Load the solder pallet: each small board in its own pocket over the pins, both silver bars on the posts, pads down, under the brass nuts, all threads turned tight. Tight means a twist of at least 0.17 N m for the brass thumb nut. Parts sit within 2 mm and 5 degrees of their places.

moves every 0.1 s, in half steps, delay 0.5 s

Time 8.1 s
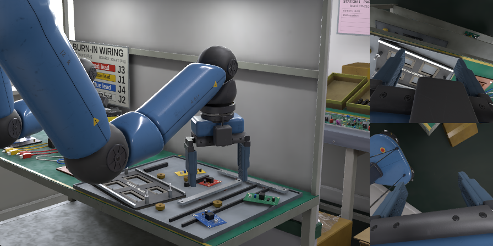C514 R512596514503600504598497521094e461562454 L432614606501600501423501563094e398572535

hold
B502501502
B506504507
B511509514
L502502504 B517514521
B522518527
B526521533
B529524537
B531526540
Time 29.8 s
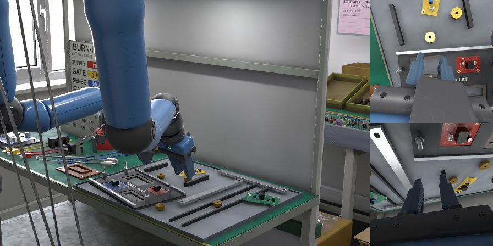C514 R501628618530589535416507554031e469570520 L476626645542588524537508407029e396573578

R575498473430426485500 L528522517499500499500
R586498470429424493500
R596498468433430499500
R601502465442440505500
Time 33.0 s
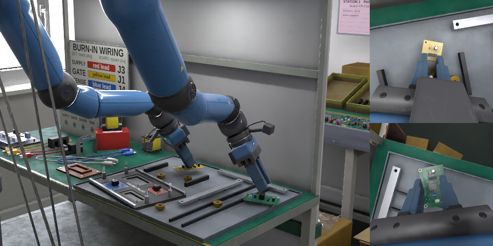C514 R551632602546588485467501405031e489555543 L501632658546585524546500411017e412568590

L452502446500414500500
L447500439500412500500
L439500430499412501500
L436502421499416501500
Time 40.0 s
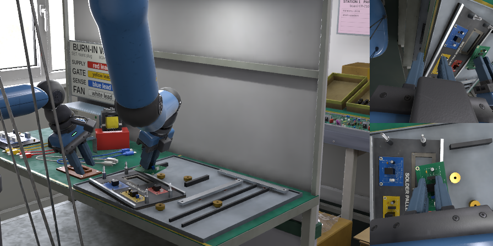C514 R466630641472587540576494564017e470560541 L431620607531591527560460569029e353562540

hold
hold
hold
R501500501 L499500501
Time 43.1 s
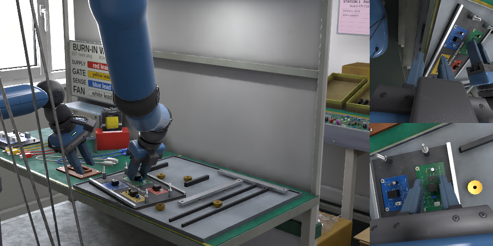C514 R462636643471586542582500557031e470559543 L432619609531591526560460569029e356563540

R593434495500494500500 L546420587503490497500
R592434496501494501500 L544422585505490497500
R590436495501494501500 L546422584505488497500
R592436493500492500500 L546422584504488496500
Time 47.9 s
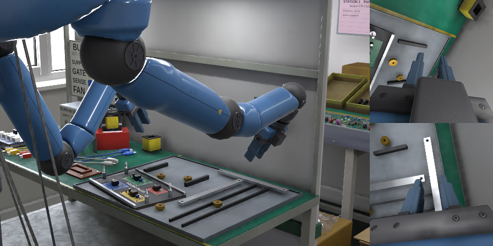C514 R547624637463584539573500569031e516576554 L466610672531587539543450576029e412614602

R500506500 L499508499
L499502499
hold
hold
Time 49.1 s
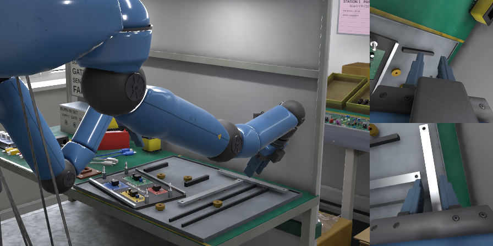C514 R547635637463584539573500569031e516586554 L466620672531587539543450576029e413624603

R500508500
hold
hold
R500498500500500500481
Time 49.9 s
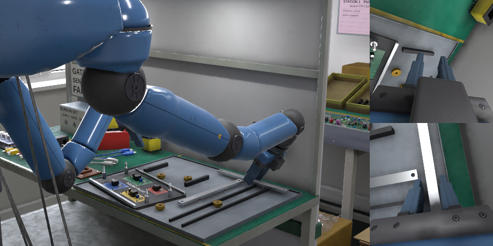C514 R547640637463584539573500569031e516586554 L466620672531587539543450576029e413624603

hold
R500500500500500500492
hold
hold
R500498500 L500498500
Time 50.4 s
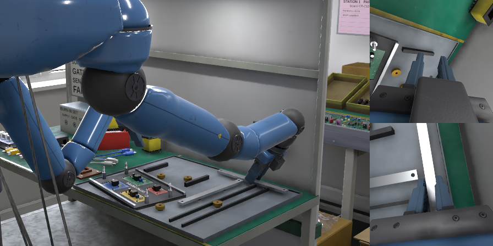C514 R547639637463584539573500569018e516586554 L466620672531587539543450576029e413624603

R500492500e499494499 L500490500e500492500
R499480499e500482500 L500480500e500480500
R499468499e500470500 L499470499e500470500
R500460497e500464500 L499464499e500464500
R501452499e500460500 L499456499e501460501
R500446500e500460500 L500448500e503456505
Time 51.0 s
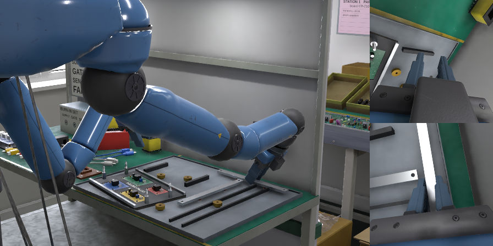C514 R547639637463584539573500569018e516585554 L466620672531587539543451576029e413623603

R500450500e500460500 L500450500e504456504
R499458499e500460500 L499458499e501458501
R499460499e500460500 L499460499e500460500
R499458499e500460500 L499458499e500460500
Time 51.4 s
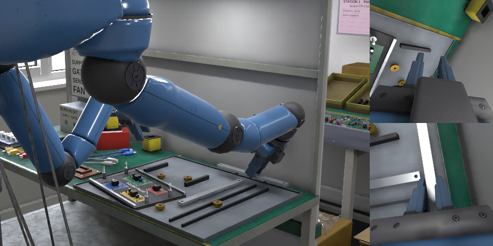C514 R547632637463584539573500569018e516578554 L466613672531587539543451576029e413615603

R499460499e500460500 L500460500e500460500
R500458500e500460500 L500460500e500460500
R500460500e500460500 L499462499e500462500
R500460500e500460500 L499462499e499462499
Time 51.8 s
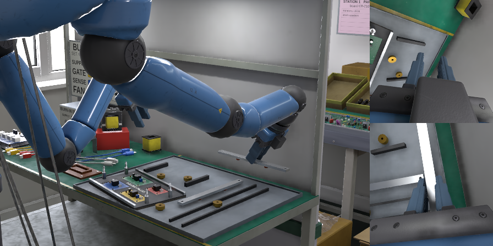C514 R547622637463584539573500569018e516569554 L466602672531587539543451576029e414606604

R499458499e500460500 L500460500e500460500
R499458499e500460500 L500460500e500460500
R499458499e500460500 L499460499e500460500
R500458497e500460500 L499458499e500460500
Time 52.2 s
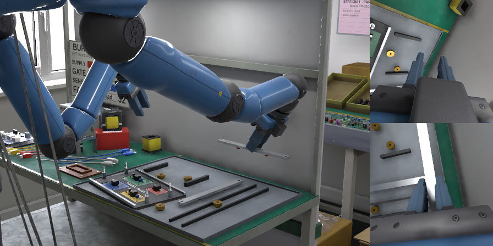C514 R547613637463584539573500569018e516560554 L466593672531587539543451576029e414597604

R501456499e500458500 L500456500e500458500
R500458500e500458500 L501458499e500458500
R500456500e500458500 L500458497e500460500
R499460499e500460500 L499460499e500460500
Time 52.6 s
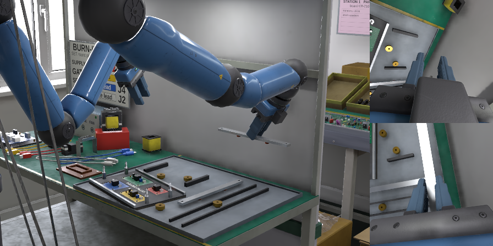C514 R547604637463584539573500569018e516551554 L466585672531587539543451576029e413588604

R499458499e500460500 L499460499e500460500
R499458499e500460500 L499460499e500460500
R500458500e500460500 L500460500e500460500
R500462500e500460500 L500462500e500460500
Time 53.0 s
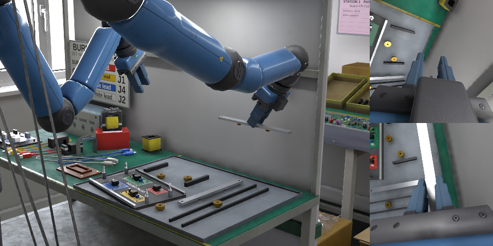C514 R547595637463584539573500569018e516542554 L466575672531587539543451576029e414579604

R500468500e500460500 L499468499e496464496
R499476499e500464500 L499478499e495470493
R499484499e500480500 L500488500e497482497
hold
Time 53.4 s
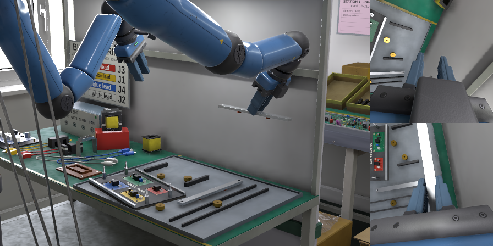C514 R547585637463584539573500569018e516533554 L466565672531587539543451576029e414570604

R500498500 L499498499
hold
hold
hold
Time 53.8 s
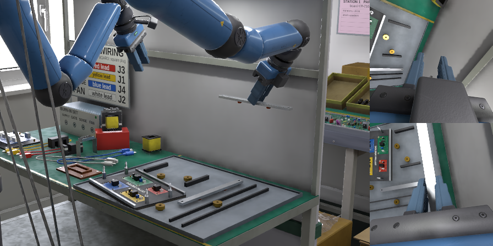C514 R547580637463584539573500569018e516525554 L466560672531587539543451576029e413563603

R477510496
R450526493
R424542491500502500500
R406550491
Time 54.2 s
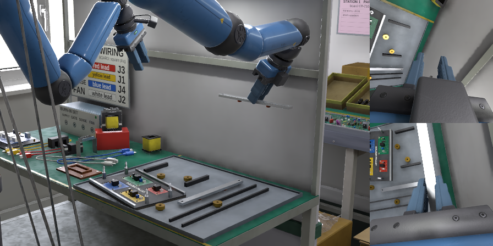C514 R547580637463584539573500569018e516526554 L466560672531587539543451576029e413564603

R396558490500504500500
R396558490500506500500
R397558489500508500500
R397558489501508501500
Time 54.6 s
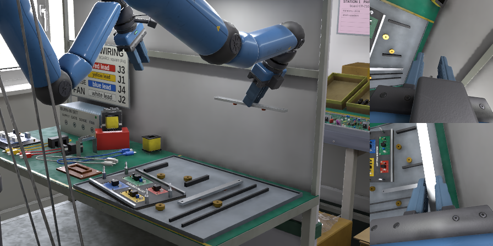C514 R540584637463584539573500568018e509537551 L466560672531587539543451576029e413564603

R397560489501508501500
R397558489500508500500
R396558490500508500500
R399558490501506501500
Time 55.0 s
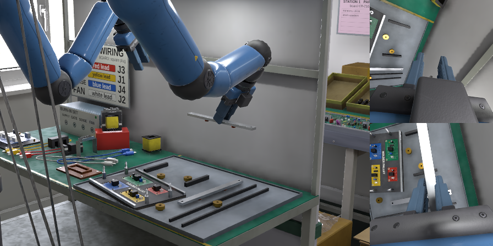C514 R517597635465585540576500565018e493554542 L466560672531587539543451576029e413564603

R403560488501504501500
R412558491500502500500
R437548492500502500500
R464536495
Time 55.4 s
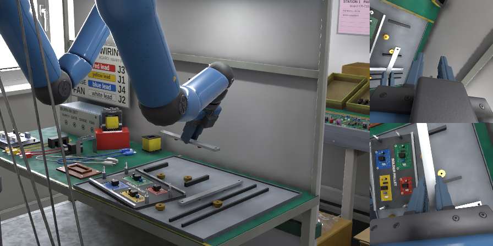C514 R494611632468585543580500560018e480563533 L466560672531587539543451576029e413564603

R486520498
hold
hold
hold
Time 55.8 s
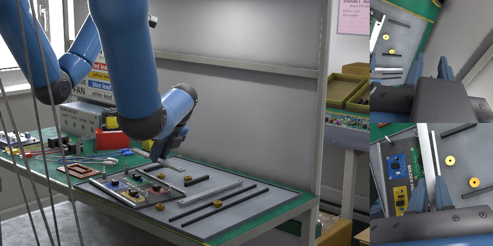C514 R474624630469584544582500558018e472567527 L466560672531587539543450576029e413564603

hold
hold
R500496500
hold
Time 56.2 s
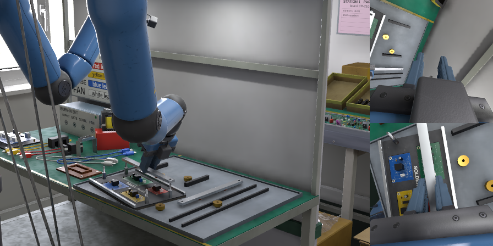C514 R471628630469584544582500557018e471567527 L466560672531587539543451576029e413564603

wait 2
R500500500
R499502501
R499502501
R500502500
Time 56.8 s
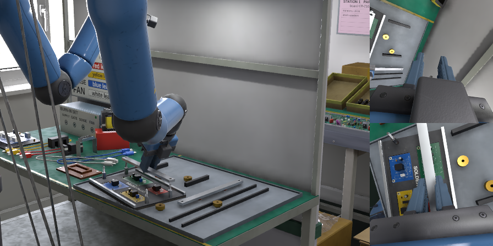C514 R471628630469584544582500557018e471567527 L466560672531587539543451576029e413564603

R500504500
R500508500
R500512500
R500514500
R501514499
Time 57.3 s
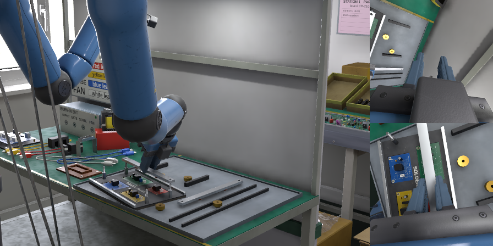C514 R471628630469584544582500557018e471567527 L466560672531587539543450576029e413564603

R501512499
R500510500
R500506500
hold
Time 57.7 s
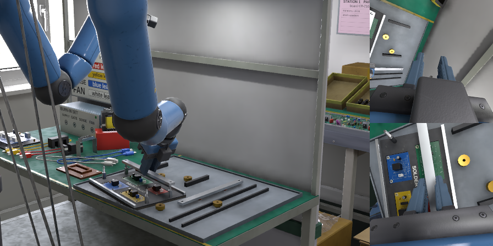C514 R471631630469584544582500558018e471567528 L466560672531587539543450576029e413564603

hold
hold
hold
R500500497
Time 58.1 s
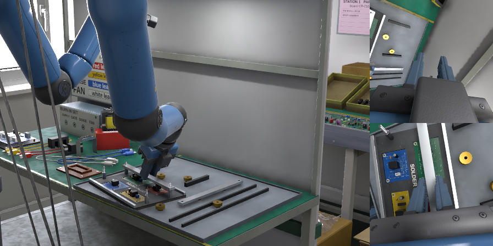C514 R471634631469584544582500557018e472566529 L466560672531587539543450576029e413564603

R500502497
hold
hold
R500498500
hold
hold
hold
R500500500500500500513
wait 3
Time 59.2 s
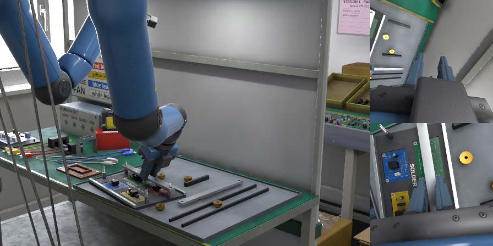C514 R471634630469584544582500558018e472566528 L466560672531587539543451576029e413564603

hold
hold
R499490499
R500472497
R514456494504494493500
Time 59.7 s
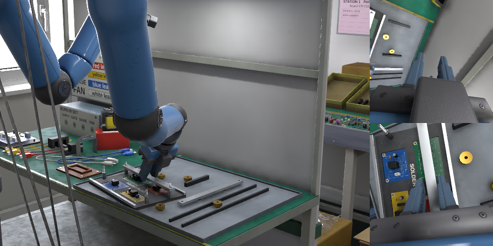C514 R471634630469584544582500558031e472566529 L466560672531587539543450576029e413564603

R546448488516480474500
R568456483522464455500
R574478480522450439500
R571494480519444431500
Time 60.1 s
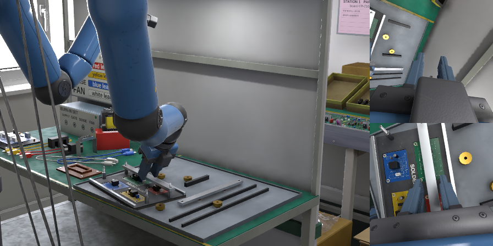C514 R471630630469584544581499558031e471567528 L466560672531587539543450576029e413564603

R566500484510442429500
R559500485502442426500
R554502484493442427500
R556504483483440429500
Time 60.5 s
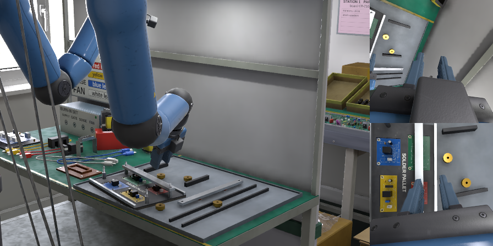C514 R484623627484585550559468574031e471569521 L466560672531587539543450576029e413564603

R560506481475440432500
R565514478470442438500
R571528475466446445500
R564540477466456457500
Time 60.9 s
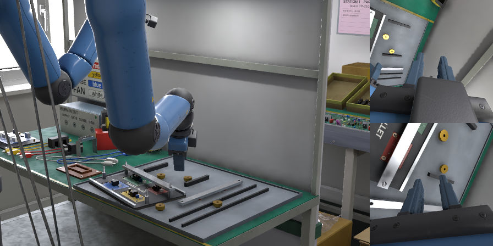C514 R498623623509586551498449586031e470571517 L466560672531587539543450576029e413564603

R537542485477474474500
R515534495489488488500
R503518497
hold
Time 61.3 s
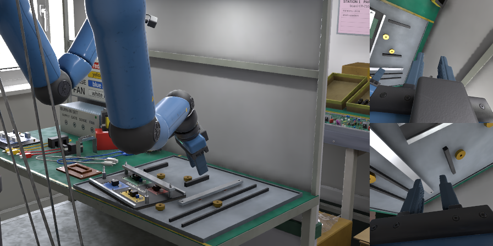C514 R512626618530587540442483580031e471570519 L466560672531587539543450576029e413564603

R499498499500500500500
hold
R500500500
R500504500
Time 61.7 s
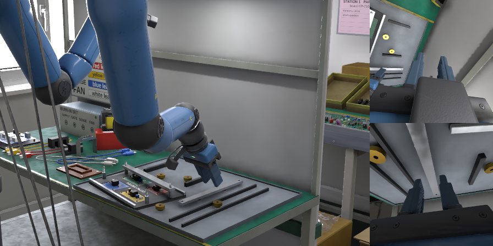C514 R517634616536586535431500572031e472569521 L466560672531587539543451576029e413564603

R500514500
R500520500
R500522500
R500518500
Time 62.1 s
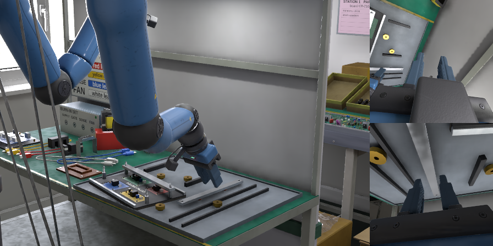C514 R517634616536586535431500572031e472569521 L466560672531587539543450576029e413564603

R500512500
R500508500500500500481
hold
hold
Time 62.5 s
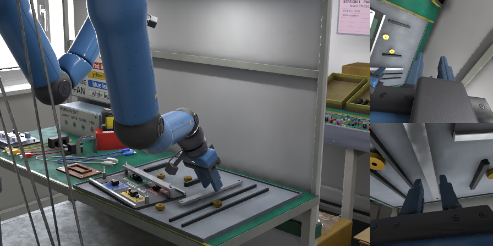C514 R517638616536587535431500572031e473569522 L466560672531587539543450576029e413564603

hold
hold
hold
R499490499500498500500
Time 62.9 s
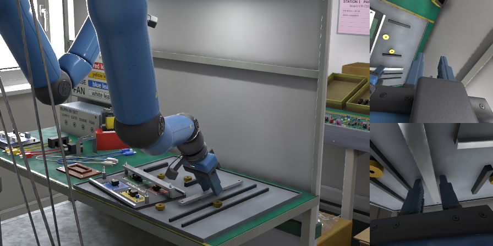C514 R517640616536587535431500572031e473569522 L466560672531587539543450576029e413564603

R494468500500494500492
R479446503500486500500
R444436506500468500500
R418444507500454500500
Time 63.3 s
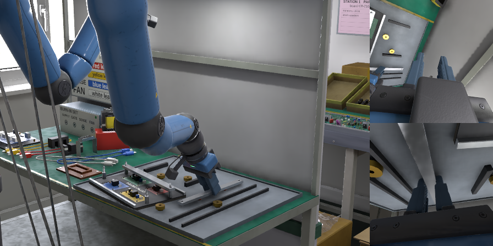C514 R517640616536587535431500572018e473569522 L466560672531587539543450576029e413564603

R411466509500444500500
R414484509500438500500
R421494507500436500500
R427498507500434500500
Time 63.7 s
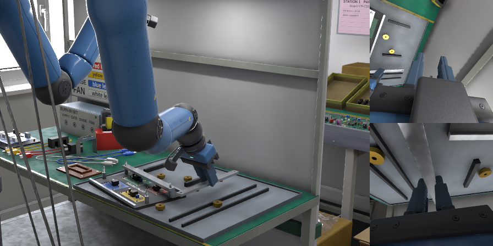C514 R511630617531587539422500562018e471570518 L466560672531587539543451576029e413564603

R428498505499434501500
R424498504500436503500
R415498505501436501500
R408500504500440500500
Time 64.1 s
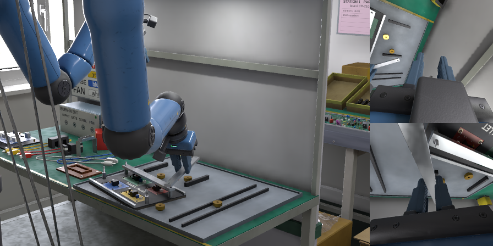C514 R493625619511587549402501522018e468572512 L466560672531587539543450576029e413564603

R398502503500448500500
R404506503500458500500
R434514502500476500500
R465516501500490500500
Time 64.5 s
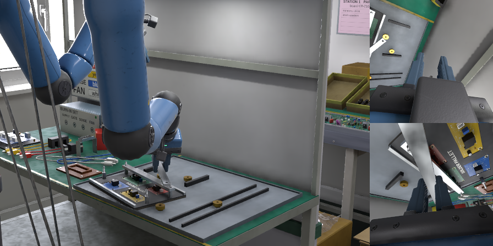C514 R476625620486587548404500472018e468572513 L466560672531587539543450576029e413564603

R487508499
hold
R501500499
hold
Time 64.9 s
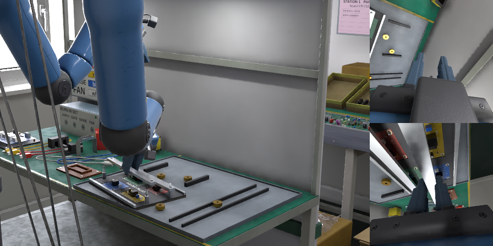C514 R456627621473587541417500444018e466571517 L466560672531587539543450576029e413564603

hold
R500502500
R501506499
R503506500
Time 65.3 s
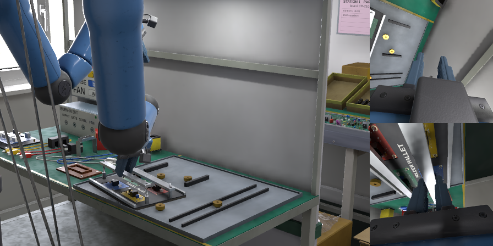C514 R455628621472587541418500443018e465571517 L466560672531587539543450576029e413564603

R500504500
R500506500
R500510500
R500512500
R500514500
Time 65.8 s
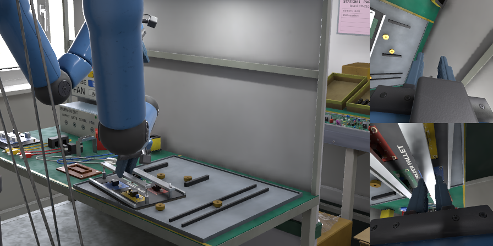C514 R455629621472587541418500443018e465571517 L466560672531587539543450576029e413564603

R500516500
R500512500
R501508499
R500504500
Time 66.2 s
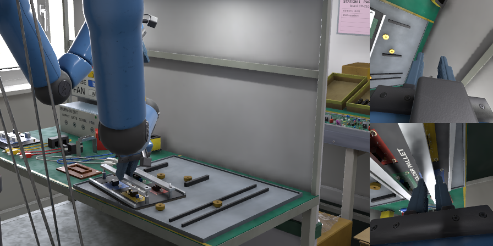C514 R455631621472587541418500443018e465571518 L466560672531587539543450576029e413564603

hold
hold
hold
R501504499500500500517
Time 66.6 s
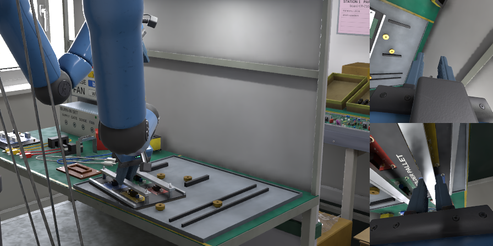C514 R455634621472587541418500443018e465570518 L466560672531587539543450576029e413564603

hold
hold
hold
hold
hold
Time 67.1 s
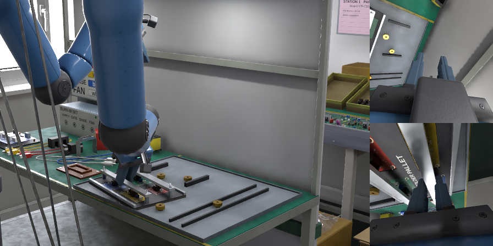C514 R455634621472586541418500443018e465570518 L466560672531587539543450576029e413564603

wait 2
R500490497499500499500 L503506497500500500506
R503466494497498497500 L512526489499502501500
R517448478494492492500 L526550480496502504500
R545452446486484482500 L537572471496504507500
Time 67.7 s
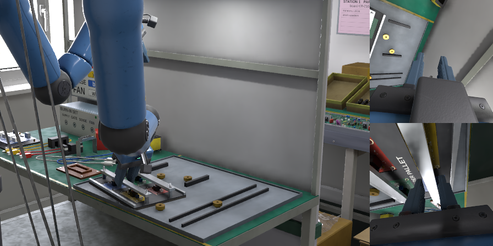C514 R455635621472587541418500443035e465570518 L466560672531587539543451576029e413564603

R566466420477476472500 L545590462492508512500
R574486411470468465500 L547596459489512515500
R576508409464464465500 L547598459485514519500
R574528411466466469500 L544598459481516521500
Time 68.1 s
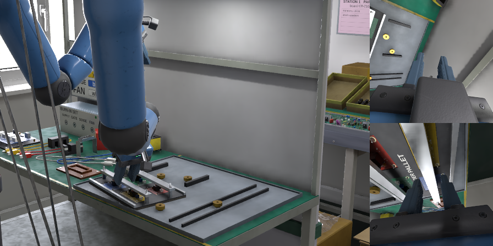C514 R456630620473588539419501442035e466571516 L468564671530587538544452576035e412565600

R562542424472474477500 L543596461479518521500
R536550454482484487500 L544596459479520521500
R516546479 L546596458480518520500
R507524493497498497500 L544596459483516517500
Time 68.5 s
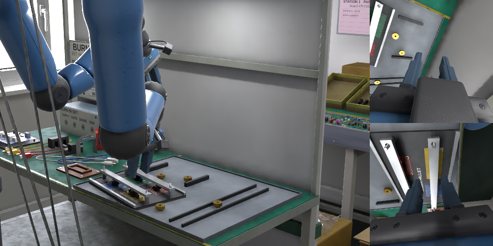C514 R470624603487597519433505426035e466572513 L478584663523592530553462575035e414566595

L543594461485514514500
L542592462488510508500
L536582468490506505500
L523564480
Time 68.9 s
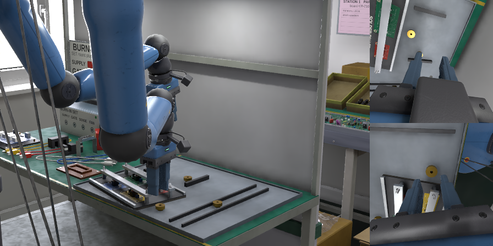C514 R481633590499600501447500415035e467572510 L488606654510599513568484571035e422562597

L514540491499502501500
L504518496
hold
hold
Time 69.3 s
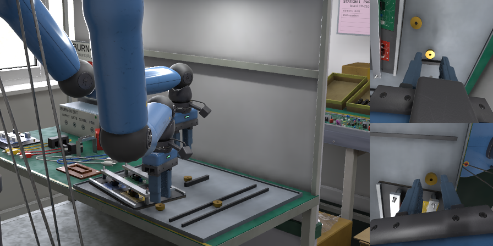C514 R481635589500600500447500415035e467572511 L498628645501600501575498566035e433555600

hold
R500510500 L500510500
R500520500 L500522500
R500524500 L500524500
